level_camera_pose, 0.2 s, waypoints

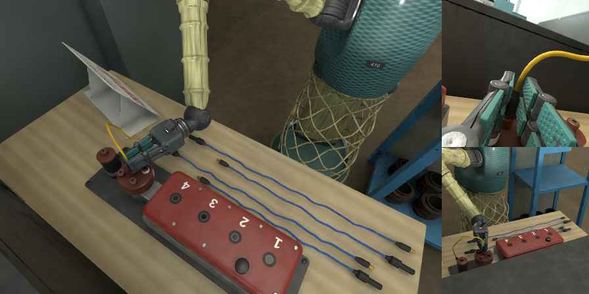R -232 545 346, -72 1 -69, -69 -1 72, 15. Camera 1566, 1 81 59, 100 -1 0
R442636337428501431431499572015

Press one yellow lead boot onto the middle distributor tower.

R442640337428503431431500572008
